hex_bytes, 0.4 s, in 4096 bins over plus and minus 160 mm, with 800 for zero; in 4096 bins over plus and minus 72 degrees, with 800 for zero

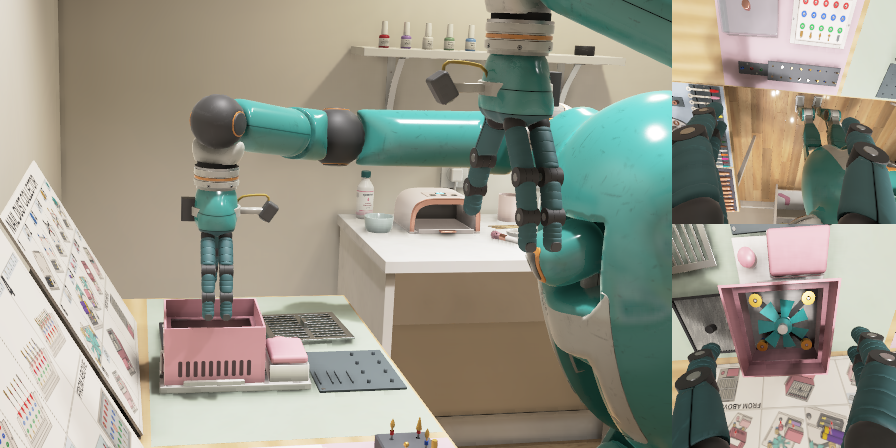R -151 363 1219, -1 100 1, 18 1 -98, 126, tips 0 -80 143, 12 80 144, -12 80 144. L 161 164 834, 0 100 0, -25 0 97, 126, tips 0 75 145, 12 -74 147, -12 -74 147. Base. Camera 481, 1 21 98, 100 -4 0

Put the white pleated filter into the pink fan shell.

8037F67E5800800800000800800800800800800800800800800800800800800800000800800800800800800800800800800800800
